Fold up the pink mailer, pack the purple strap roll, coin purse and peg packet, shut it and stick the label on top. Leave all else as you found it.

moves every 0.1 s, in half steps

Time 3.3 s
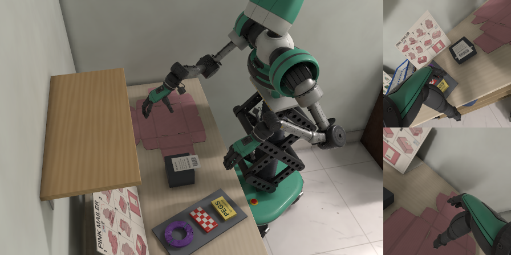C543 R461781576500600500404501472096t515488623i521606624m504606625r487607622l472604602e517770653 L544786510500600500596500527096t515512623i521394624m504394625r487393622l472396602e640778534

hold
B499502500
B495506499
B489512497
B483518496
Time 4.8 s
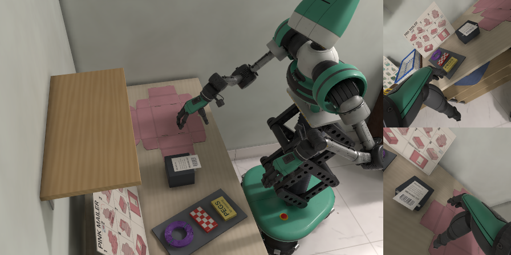C543 R499781557500600500403500477096t515488623i521606624m504606625r487607622l472604602e559770631 L579786487500600500597500522096t515512623i521394624m504394625r487393622l472396602e675778506

B474528494
B479523495
B484517497
B490511498
hold
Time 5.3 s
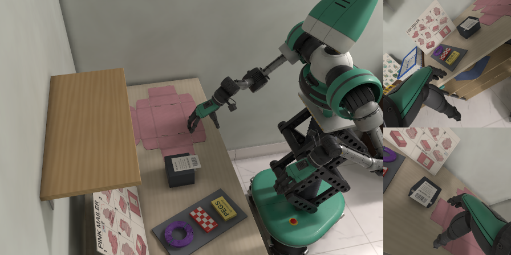C543 R511781551500600500402500479096t515488623i521606624m504606625r487607622l472604602e572770624 L590786479500600500598501521096t515512623i521394624m504394625r487393622l472396602e686778497

hold
hold
hold
hold
hold
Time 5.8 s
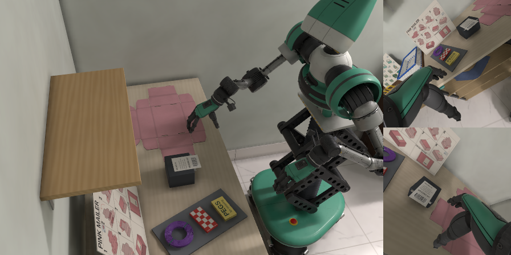C543 R510781551501600500402501479096t515488623i521606624m504606625r487607622l472604602e572770624 L589786480500600499598500521096t515512623i521394624m504394625r487393622l472396602e686778497

hold
hold
hold
R500510500e506516491 L500510500e495514503
R500530500e512542482 L499530498500500497500e489534508
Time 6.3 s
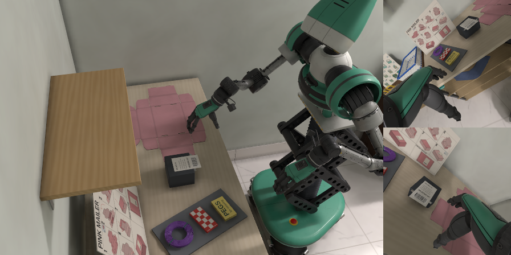C543 R510782551500600500402500479096t515488623i521606624m504606625r487607622l472604602e572770623 L589787480500600499598500521096t515512623i521394624m504394625r487393622l472396602e686779497

R500550500500500497500e514564478 L498556497502500496500e489548508
R498558501e514572478 L496570498503500493500e493548505
R497554500e512570479 L496574501503500493500e498544501
R500544500e511566480 L498568501500500493500e497542500
R503530500e505560477 L500554500499500496500e495542496
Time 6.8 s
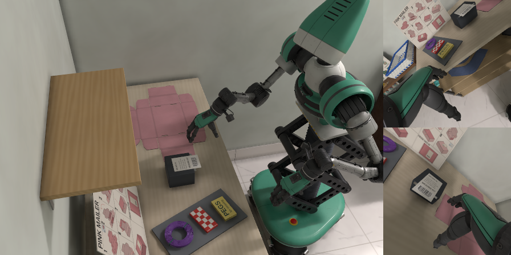C543 R510796551502600500402502478096t515488623i521606624m504606625r487607622l472604602e576787618 L589805479506600501598494521096t515512623i521394624m504394625r487393622l472396602e685790499

R503512500500500503500e505546477 L500530500500500497500e493534493
R500498500e504522482
hold
hold
hold
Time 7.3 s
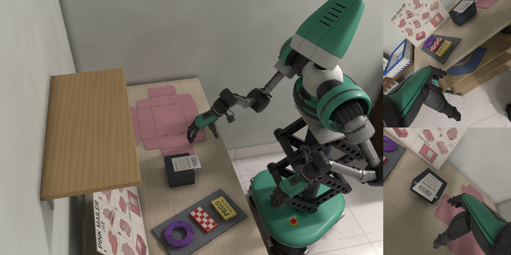C543 R511796551500600500402500478096t515488623i521606624m504606625r487607622l472604602e577793615 L589807479506600501598494521096t515512623i521394624m504394625r487393622l472396602e684794498

hold
R486502542503502500500e480500544 L456490517498504501500
R473498586504504499500e460494589 L414478534497508500500
R461498614504506499500e452486615 L388470545496512501500
R458500613503506498500e461480614 L389472547496512501500
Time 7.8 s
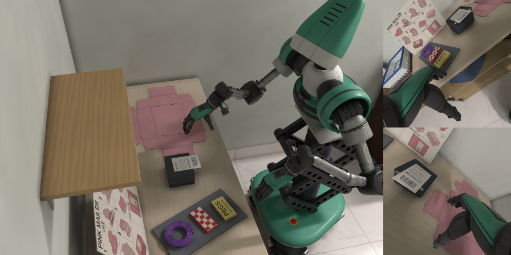C543 R505796567500600502402501481096t515488623i521606624m504606625r487607622l472604602e570792629 L572803486506600499599494515096t515512623i521394624m504394625r487393622l472396602e671792485

R455502610504506499500e477484595 L391472550497510502500
R453502607504506499500e490488573 L395474552497510502500e380470448
R451504604504504499500 L398478560495510503500e378484474
R449506605506506498500 L402482569497510502500e377498499
R446508604506506498500 L407486580497510502500e379510520
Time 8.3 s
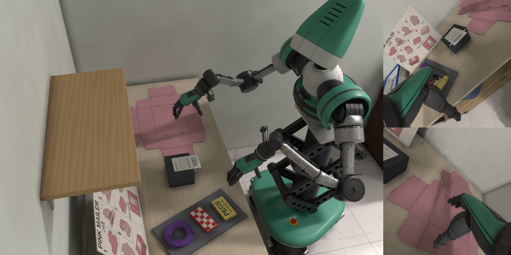C543 R492797594502600507401503486096t515488623i521606624m504606625r487607622l472604602e567789648 L547798500506600495600494507096t515512623i521394624m504394625r487393622l472396602e641786474

R445508603504506499500 L412490590497512502500
R445508603506504501500 L417494593497512502500
R445508603506506501500 L418494595498512504500
R445506603506506501500 L421494596498510504500
R445506603506506501500e497486524 L421494596495510503500
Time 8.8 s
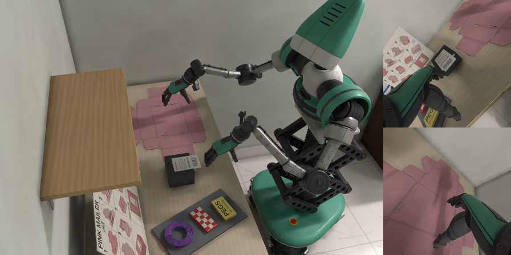C543 R479799617502599510401503490096t515488623i521606624m504606625r487607622l472604602e567785658 L528797520504600491600495499096t515512623i521394624m504394625r487393622l472396602e614789485

R445506603506506501500 L421494596495510503500
R447510601504506499500 L421496596497512502500
R447508601504504499500 L419498594497512502500
R446510600506504501500 L416502589497512502500
R443516599504504502500 L409514579498508504500
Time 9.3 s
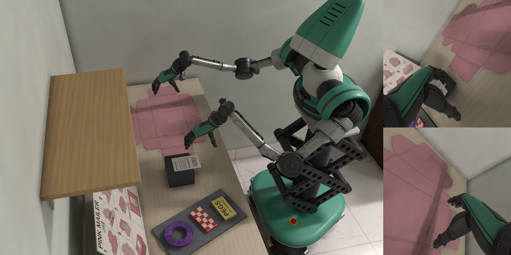C543 R464802645503599515400504495096t515488623i521606624m504606625r487607622l472604602e564779663 L505796544503599487599496489096t515512623i521394624m504394625r487393622l472396602e593784503

R441524596504504502500 L404526568500506503500
R437540584 L400540549
R440552567 L397548534
R462540539 L405552521
R483516514 L414550517e463442565
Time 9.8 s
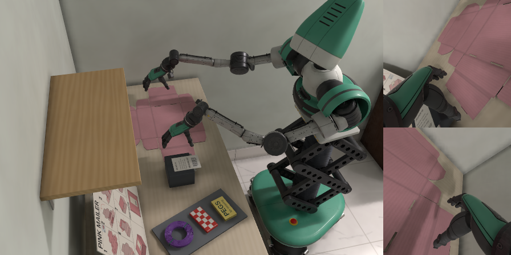C543 R451811662503599515400504497096t515488623i521606624m504606625r487607622l472604602e557769660 L480807554503599486599495487096t515512623i521394624m504394625r487393622l472396602e580774521

R497500500501500502500 L435538509e471442552
L465518505e484464529
L490506503e497490507
hold
hold
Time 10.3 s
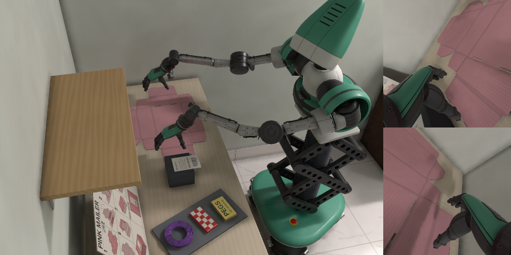C543 R450811662503599516400503497096t515488623i521606624m504606625r487607622l472604602e557769659 L473811555502599487599496487096t515512623i521394624m504394625r487393622l472396602e576765528

R503534500 L496528505
R502562503 L490550507e495488523
R502566503 L491554509e496486522
R500540503 L494532502e498490511
R502516499 L500516500
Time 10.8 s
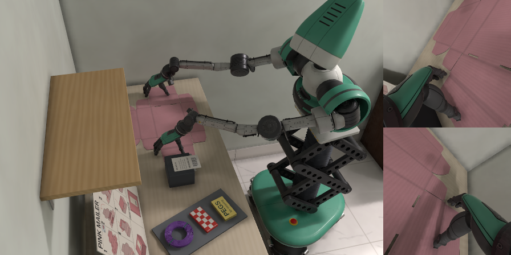C543 R450822663503599516400503497096t515488623i521606624m504606625r487607622l472604602e558771658 L472820556502599487599496487096t515512623i521394624m504394625r487393622l472396602e575763532

hold
R502506499
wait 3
R500504500m501500501
L498502501
Rm501500501
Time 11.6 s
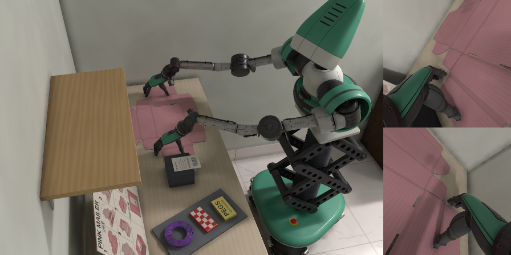C543 R451822663502599516400502497096t515488623i521606624m504606625r487607622l472604602e558771658 L472820556501599487599497487096t515512623i521394624m504394625r487393622l472396602e575764532

hold
hold
Rm502500500 L500506500
L500508500
L500510500
L499508498499500498500
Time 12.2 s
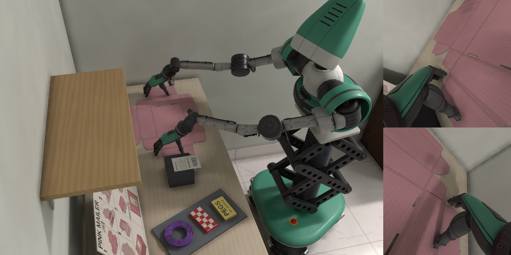C543 R451822663502599516400502497096t515488623i521606624m504607625r487607622l472604602e558771658 L472821556500599487599498487096t515512623i521394624m503395625r487393622l472396602e575764533

Lm501499501
Lm502498501
L502508499
hold
Lm501497500
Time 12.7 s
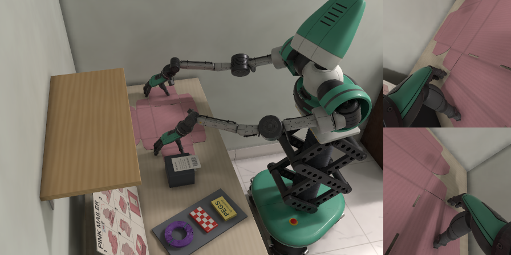C543 R451822663502599516400502497096t515488623i521606624m504607625r487607622l472604602e558771658 L472821556500599486599499487096t515512623i521394624m504395626r487393622l472396602e576764533

Rm501499500
R504504495 L503506505m502496500
R514502488 L509504513
R522502487 L517504517e502504479
R531502495m500499501 L525502514e502506462
R543502506m500498501 L541502510m502502500e510518441
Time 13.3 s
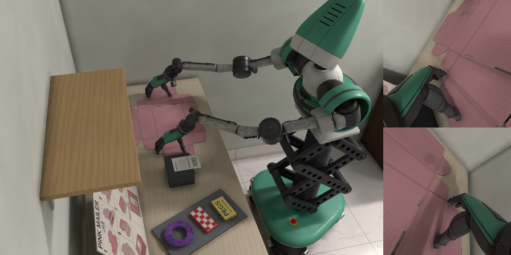C543 R453822661502599516400502497096t515488623i521606624m505607625r487607622l472604602e561776661 L473821558500599486599498487096t515512623i521394624m504389625r487393622l472396602e576765528

R563502512 L564504511m501504500e520532427
R584500514 L585504513m500505500
R598500514m500497501 L600504513m500505501
R600500510m500497500 L601504511m499505501
R595502509 L595504509
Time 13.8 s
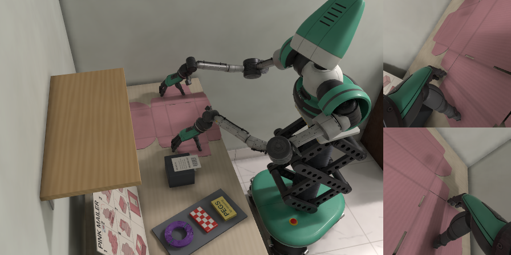C543 R474822664502599516400502497096t515488623i521606624m505606626r487607622l472604602e579788676 L494821562500599486599499487096t515512623i521394624m505392625r487393622l472396602e584774509

R578502506 L577504509m499504501
R555500505m499500500 L555504505i501501501m500504501
R532500504 L534504503
R514502502m500501500
Ri500499501m500501500
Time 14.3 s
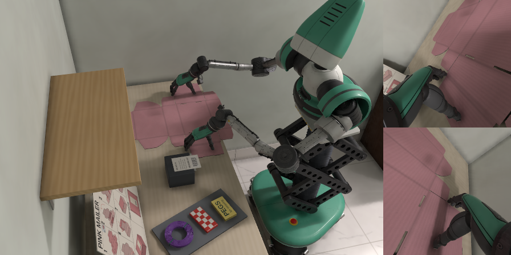C543 R486822666502599516400503497096t515488623i521607624m504605625r487607622l472604602e589790683 L506821563500599486599499487096t515512623i521395625m504393625r487393622l472396602e588778503

hold
Rm500501500
Ri501499500
R503498500500498500500 L502504499502498496500i500499500m501504501
R520484503493488505500e527492528 L497498492509488496500i500498499
R535468505485476510500 L495490486517476496500e501498494
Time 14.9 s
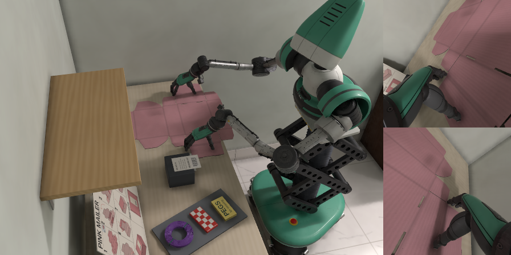C543 R488821666501599514400502494096t515488623i521602625m504606625r487607622l472604602e591790685 L506820563501599489599498490096t515512623i521395624m505394625r487393622l472396602e588778503

R549462497482470516500 L491484484519468496500
R553468485483468517500i500505499 L487480492522464497500m499501500
R555480473482468516500 L484482499522464497500m499498499
R551486469482468516500 L485486506522466497500i500501500m499497499
R552492466482468516500 L485488510520466498500
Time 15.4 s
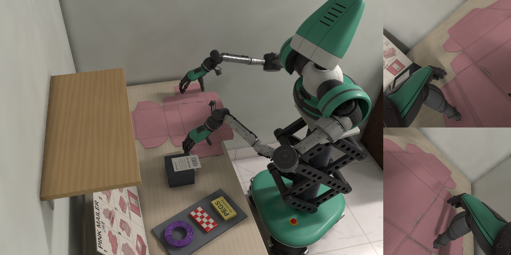C543 R500814661486599497406485468096t515488623i521605624m504606625r487607622l472604602e608790693 L503816562504600509598494518096t515512623i521394624m504395625r487393622l472396602e588779505

R551494464482468516500 L486488512520466498500
R551494464480468514500 L488488514520466498500
R551494464480468514500 L488490514520466498500
R551496464482468516500 L489490515520466498500
R551496464482468516500 L489490515520466498500
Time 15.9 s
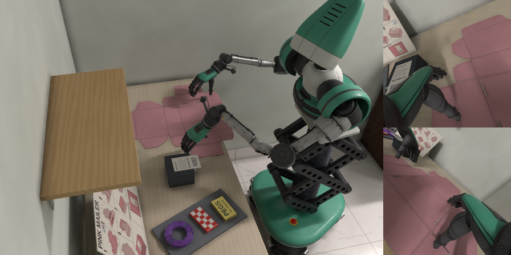C543 R512812651476594475421466448096t515488623i521606624m504606625r487607622l472604602e622793692 L500814566501596528588486545096t515512623i521395624m504394625r487393622l472396602e587780510

R551496464483468514500 L489490515520466498500e494500519
R546498465483470514500 L490492517520466498500
R530514476489480508500 L489490515520466498500
R511528492 L490494514520470498500
R500534500 L493506510513480498500
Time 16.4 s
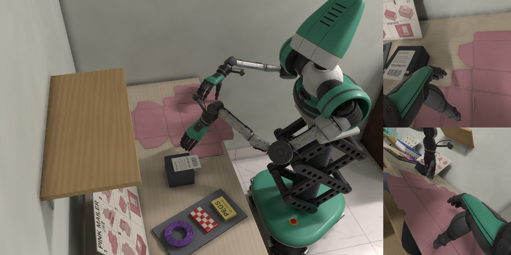C543 R521813644473588460436453439096t515488623i521606624m504606625r487607622l472604602e629797687 L497811570493590542573476564096t515512623i521395624m504394625r487393622l472396602e586781516

R497530500 L498518504
R496526498 L500516500
R496524498 L500508500500502503500
R497516500 L495504503502510506500
L493502507504518509500
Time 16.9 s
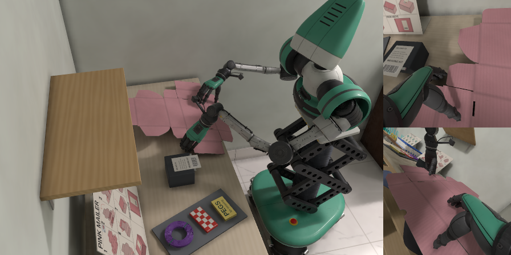C543 R521819644474588460436454439096t515488623i521606624m504606625r487607622l472604602e629798686 L496814572491588546571474565096t515512623i521395624m504394625r487393622l472396602e587783516

L491502509506522513500
L493500507505522514500
R500500500 L496506505500516517500
R500498500 L498510504495510523500
R500496500 L501512504492506527500
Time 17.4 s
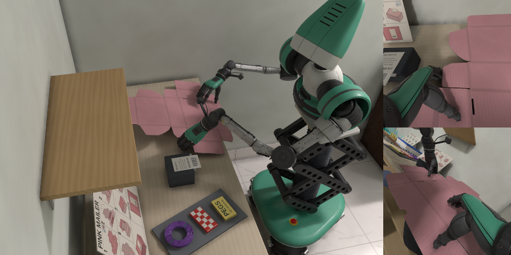C543 R521819644474588460436454439096t515487623i521606624m504606625r487607622l472604602e629798686 L494815573486586548583484553096t515512623i521395624m504394625r487393622l472396602e590785513

R499496498 L501510502492504527500i500503501
Rt500501500 L502510503493504525500
L502508506492506523500i500503502e514510485
R498502501 L501508509492508523500
Rt500503501 L500508507492510523500i500500501
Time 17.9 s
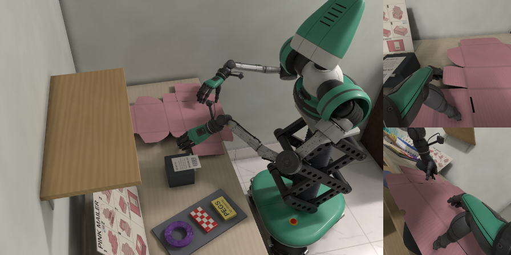C543 R521818644474588461436454439096t515486622i521606624m504606625r487607622l472604602e628798686 L494817574470585543587506549096t516512623i521396625m504394625r487393622l472396602e594789509

L501508509491512521500t498500500i500499499
Rt499504501 L501506509489512520500
Rt499504501 L501508509488512521500i501497499
R499502498 L501508509488510521500i501495498
R500484500t499504501 L502512506490508514500t497500500
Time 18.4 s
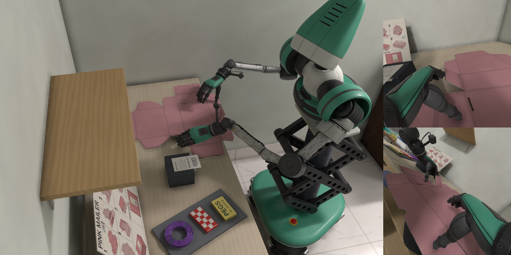C543 R521818644474588461436454439096t516486622i521606624m504606625r487607622l472604602e628798686 L494817575460582540589524540096t517513623i520397625m504394625r487393622l472396602e597791507

R496466501500502500500t499505501 Lt495500500i501495498
R470458499505512494500
R446460499512522486500t500501501 L500514503498498501500t493500499
R430472515519526482500t500498500 Li501495498
R428492534521528481500t500497500 Lt493500499
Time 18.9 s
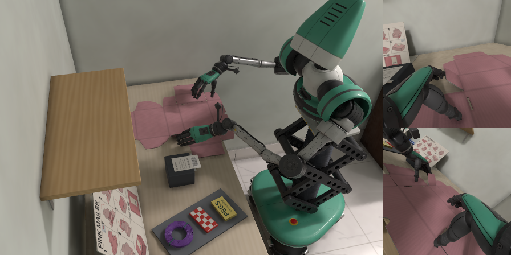C543 R514810644477592469428462442096t515490623i521606624m504606625r487607622l472604602e619792692 L494817576459582540589527537096t517512623i521395624m504394625r487393622l472396602e597791506

R432506546521528481500e433472516 Lt493501499
R435514551520530483500 Li501496498
R438516554522528482500 Lt493500499
R438518554522528482500 Lt493500499
R438518554521528481500
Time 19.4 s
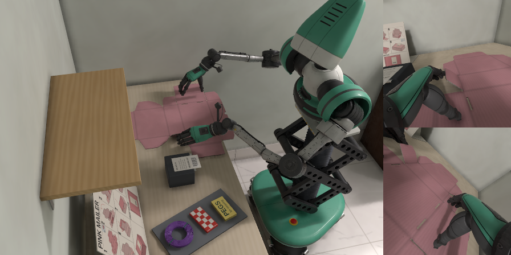C543 R497813658490599493410488459096t515488623i521606624m504606625r487607622l472604602e602785695 L494816576459582540589527537096t516512623i521394624m504394625r487393622l472396602e597791506

R438520554521530481500 L497516500495500503500
R438518554522528482500 L496512505487510506500
R440520550520526483500 L496510512480518509500
R462532532514518488500 L496508515474524511500t492499499
R484540512 L497508517472524512500t492498499
